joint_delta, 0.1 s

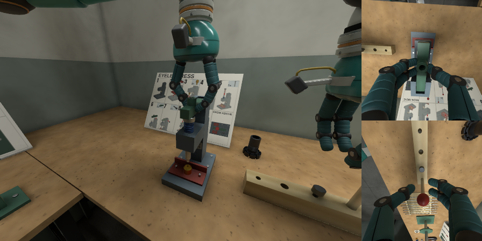R joints 110 69 -95 121 93 -83 89, 408 -219 158, -5 -19 -98, 97 -25 0, 26, tips 0 -22 145, 12 21 147, -12 22 147. L joints 101 43 -65 101 90 -95 -26, 464 40 209, 1 -2 -100, 25 97 -2, 14, tips 0 16 145, 12 -15 146, -12 -15 146. Torso joints 432. Base. Head 11 23. Camera 194 18 281, 90 17 -39, 19 -98 0

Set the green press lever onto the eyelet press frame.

R500500500500500500500501t500500500i500500500 L499498499497498501499486t500478489i500520491m500519492 B500500500
